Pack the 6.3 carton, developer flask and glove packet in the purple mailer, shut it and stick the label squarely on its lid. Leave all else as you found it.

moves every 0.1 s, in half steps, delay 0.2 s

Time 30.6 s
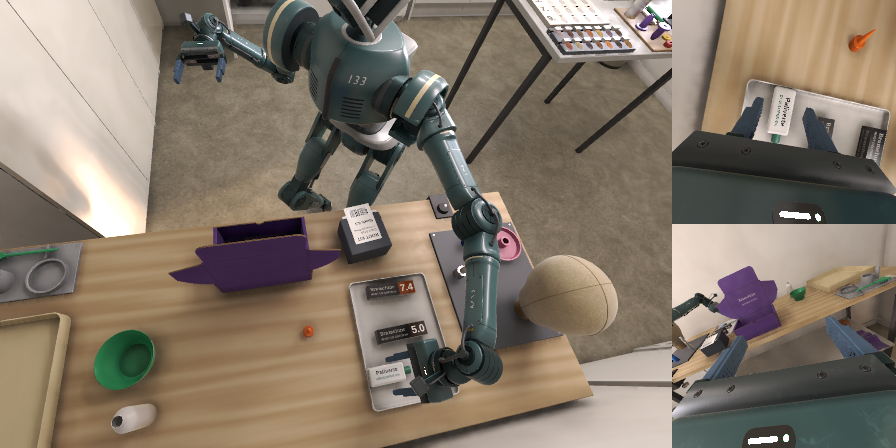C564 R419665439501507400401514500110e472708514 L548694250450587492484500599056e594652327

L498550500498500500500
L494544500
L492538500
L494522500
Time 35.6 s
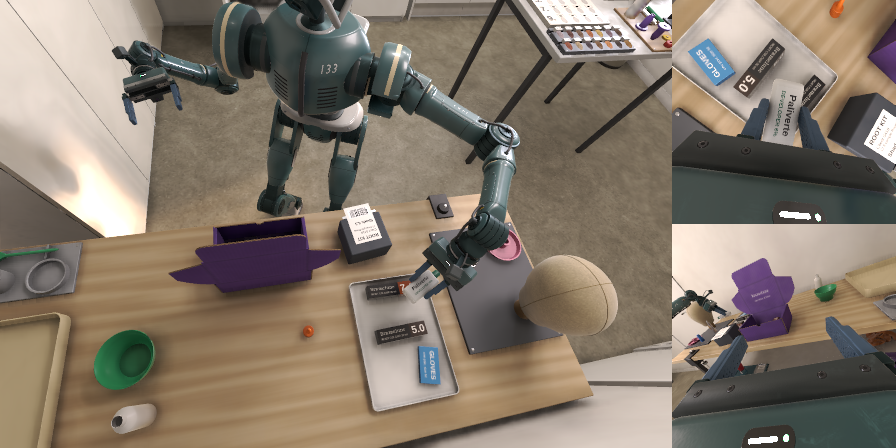C564 R399665404538507408408514463110e420708494 L563685300460586469439500579041e619650383

L413482567510482498500
L413482569510478498500
L413486569512474498500
L413490565512470498500
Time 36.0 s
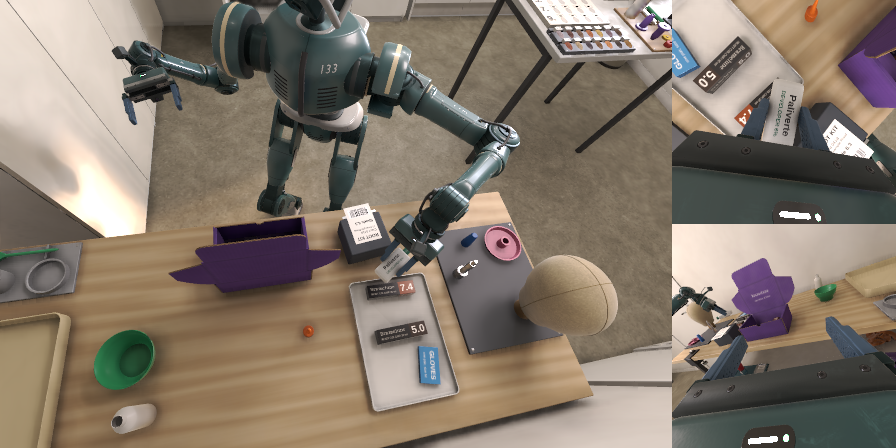C564 R399665404538507408408514463110e420708494 L545681314466589469430497571041e617649380

L407494557512466496500e445498437
L401498549510462496500
L396500532508458498500
L394504516506452502500
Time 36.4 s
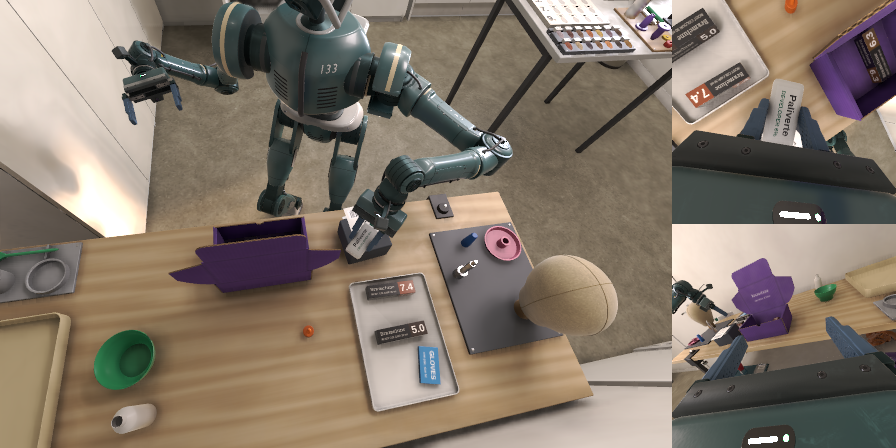C564 R399665405538507408408514463110e420709494 L529679326474592470417495556041e610650372

L394510498504450502500
L394512486498450502500
L396516478490450500500
L400520473484454496500
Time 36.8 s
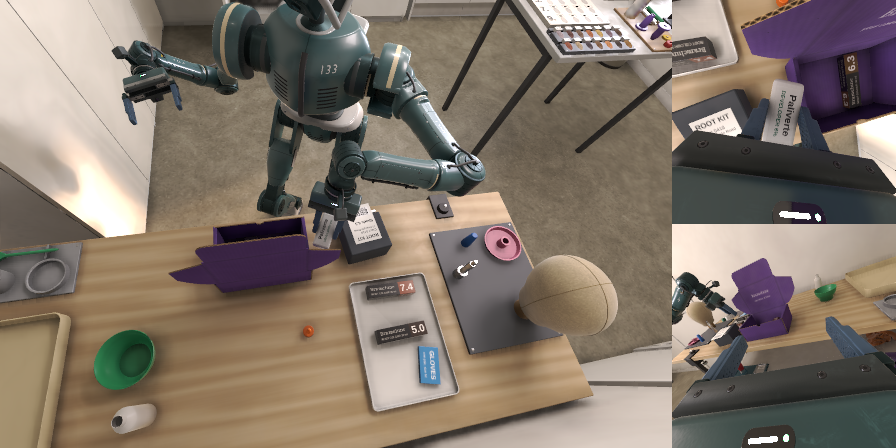C564 R399665404538507408408514463110e420709494 L504681329487593466402494521041e580650353

L408522473482460492500e372492482
L420520479482468490500e384468492
L452512487486482492500e430468497
Le476486500
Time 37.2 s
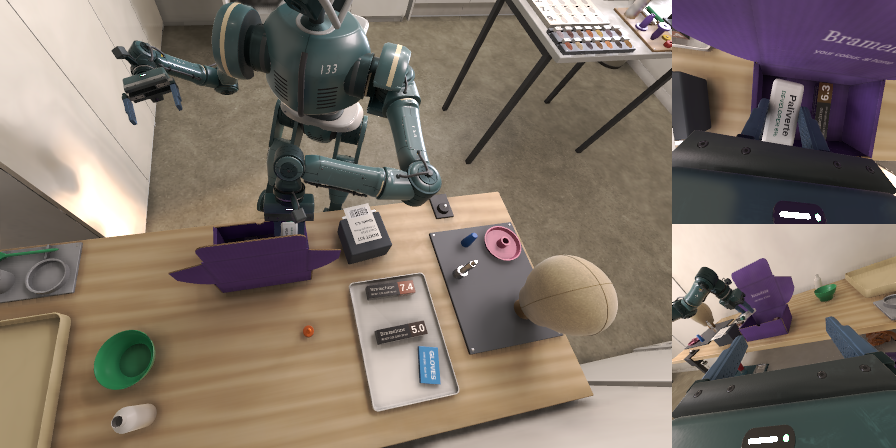C564 R399664404538507408408514463110e420708494 L483685324503589454401498489041e553647349

hold
hold
L498520484
L496542472
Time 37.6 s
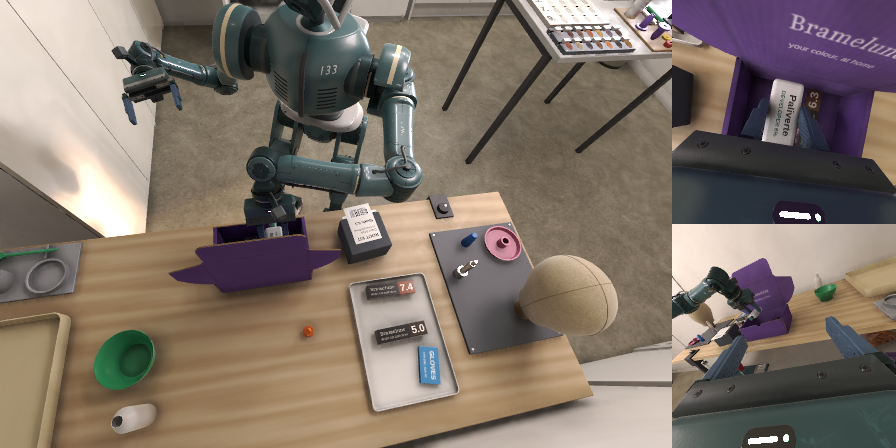C564 R399665404538507408408514463110e419709494 L479686323508586450401500484041e550645349

L498564478
L500574492
L500578500
L500572500
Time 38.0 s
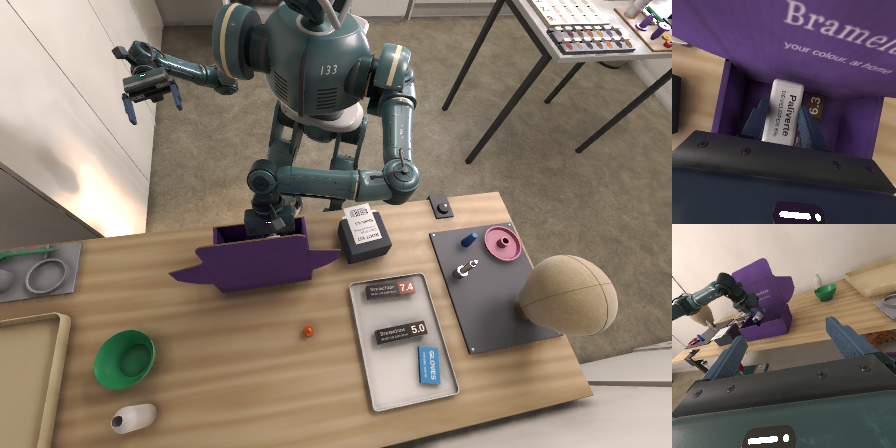C564 R399665404538507408408514463110e419709494 L479694319508587451401500484041e550649349

L500554500
L500532500500500500510
L500514502500500500509
hold
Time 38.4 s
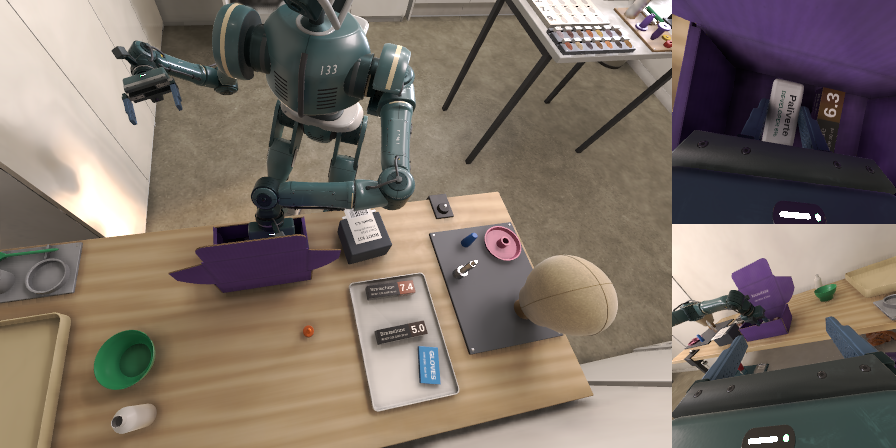C564 R399665404538507408408514463110e419709494 L479709319508587450401500484041e550657350

hold
hold
hold
L500462502
L500422504500500500514
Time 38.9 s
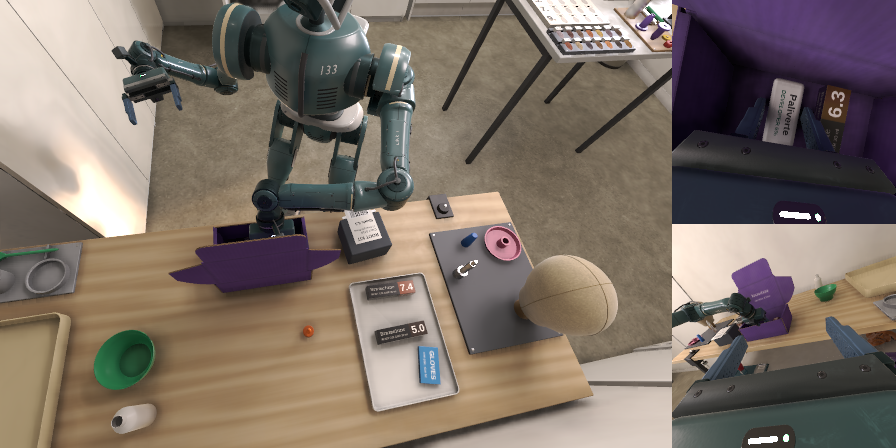C564 R399665405538507408408514463110e419709494 L479710319508587450401500484050e550657350

L502396506
L510398510500502500500
L542420517498512500500
L578448521496520498500
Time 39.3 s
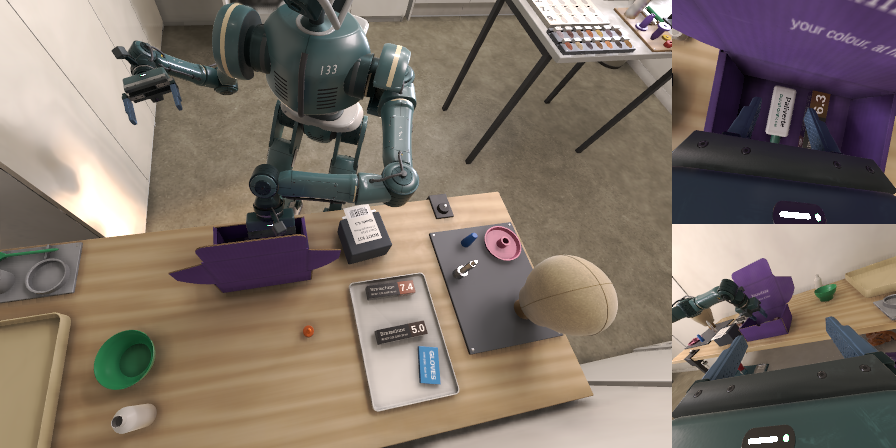C564 R399665405538507408408514463110e419709494 L479694320508586450401500484064e550651349

L602472518496522498500
L606486514498522500500
L610498508498520500500
L612506500498516500500
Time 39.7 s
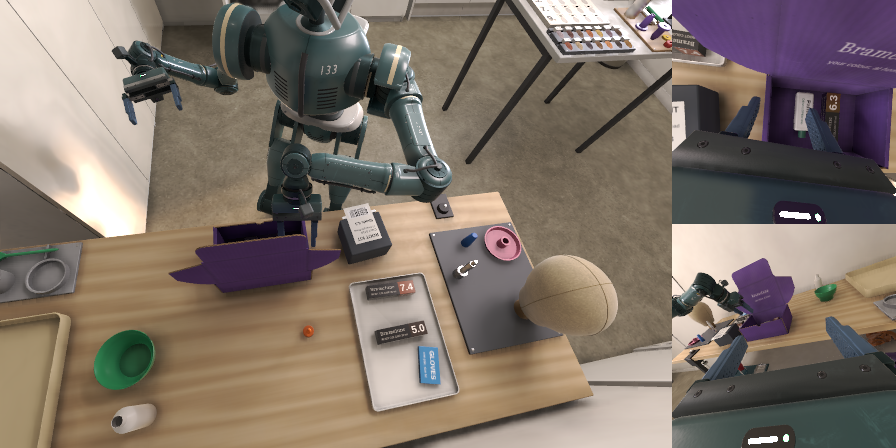C564 R399665405538507408408514463110e419709494 L496683324501585447400500498064e567645349

L610510488498512500500e617500558
L608512476498508498500
L605514462498506498500
L599516451
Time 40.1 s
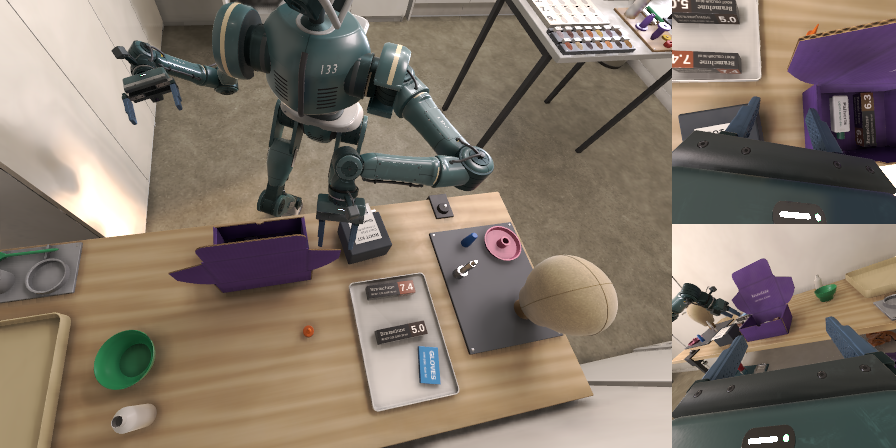C564 R399664405538507408408513463110e420708494 L522685322495584446400500510064e599646363

L593516439
L585516429498498500500
L579516421498496500500
L573516415498496500500
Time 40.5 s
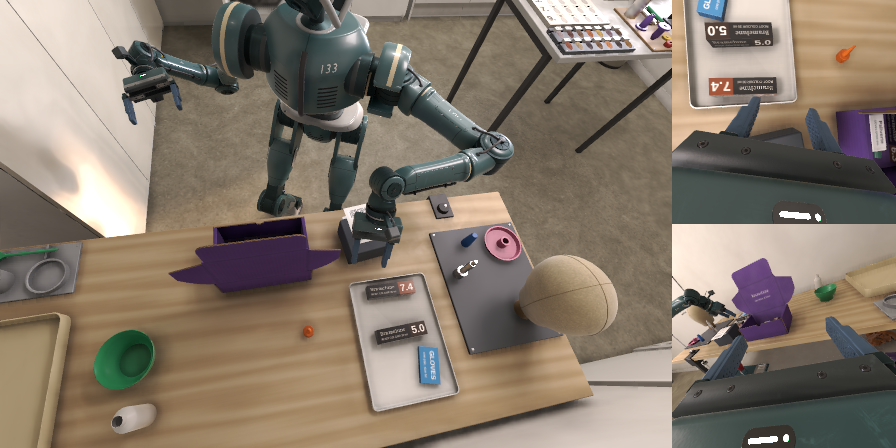C564 R399665405538507408408514463110e420708494 L542688309494584445401500511064e612647374

L569516413498496500500
L567516411498496500500e494498492
L567516411498496500500
L569518413
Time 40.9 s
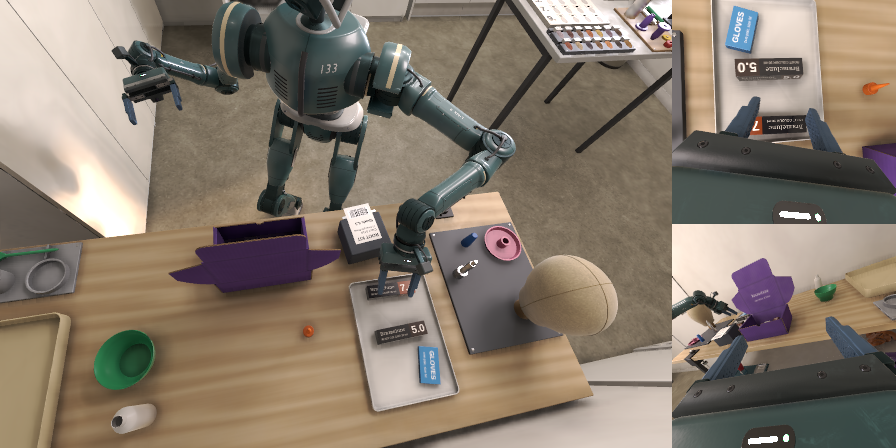C564 R399665405538507408408514463110e420709494 L557692291495583445400500508064e612648375

L569520415
L569520417498500500500
L565518423496500500500
L555516435496498500500
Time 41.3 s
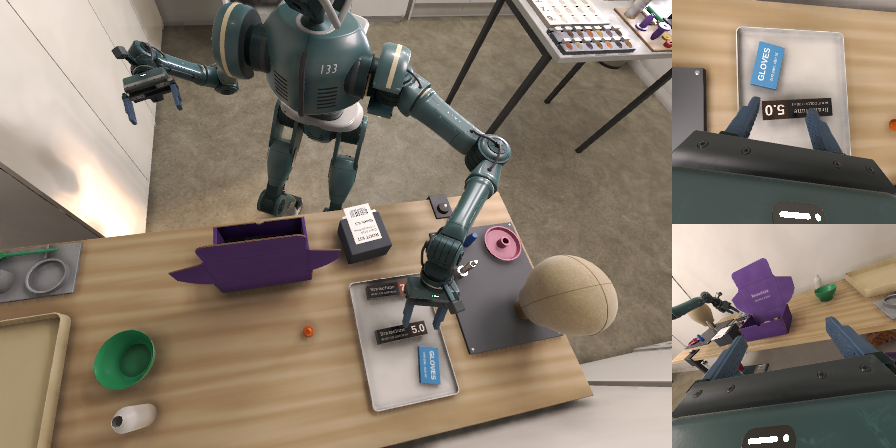C564 R399665405538507408408514463110e420709494 L572696272496583444400500507064e608650370

L531510462
L508502486
L498498498
hold
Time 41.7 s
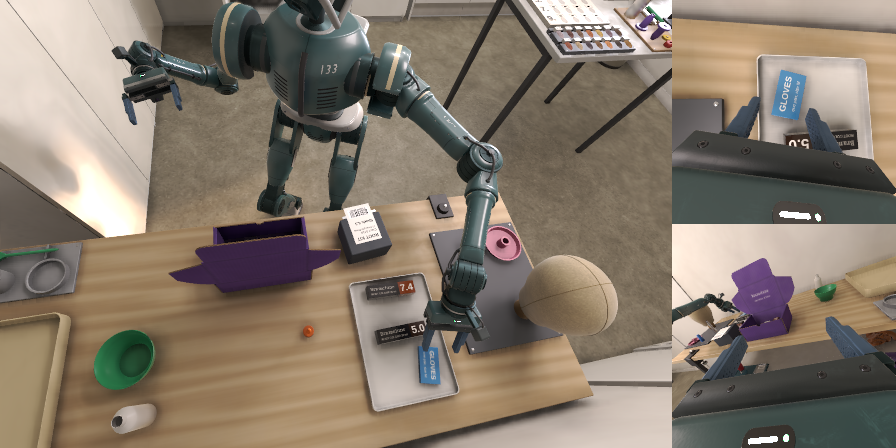C564 R399665404538507408408514463110e420709494 L579698263496582443400500507064e604651367

hold
hold
L490518478500502500500
L481534460
L481544462500502500500
